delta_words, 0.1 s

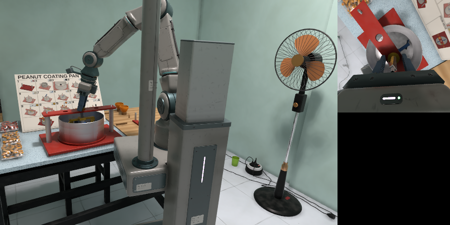R -380 324 1071, -26 97 -2, -9 0 100, 47. Base. Camera 489, 2 29 96, 100 -7 0

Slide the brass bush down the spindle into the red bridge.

R right 1 up 3 tipaway 0 B500500500
